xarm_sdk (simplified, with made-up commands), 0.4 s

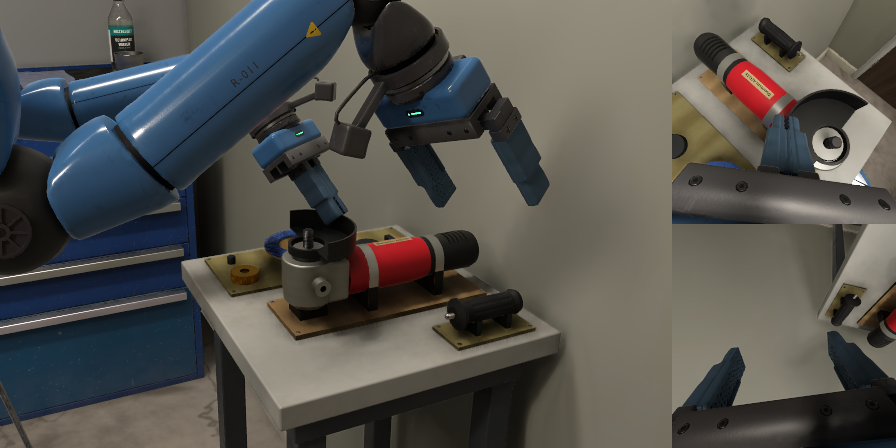R 553 -288 247, 57 -9 -82, -27 92 -28, 94. L 543 7 125, 37 -53 -76, -83 -56 -2, 3. Base. Camera 157 -781 449, 41 83 -36, 90 -44 2
right.set_servo_cartesian([553.2, -288.1, 246.8, -161.0, 29.9, -153.9])
right.set_gripper_position(850)
left.set_servo_cartesian([543.1, 7.5, 125.1, -178.5, -40.4, -57.2])
left.set_gripper_position(31)
base.move(0.0, 0.0, 0.0)

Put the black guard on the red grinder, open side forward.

right.set_servo_cartesian([553.1, -288.0, 246.8, -161.0, 29.9, -153.9])
left.set_servo_cartesian([542.8, 6.7, 118.7, -178.6, -40.5, -57.1])
left.set_gripper_position(0)
base.move(-0.1, -0.1, 0.0)
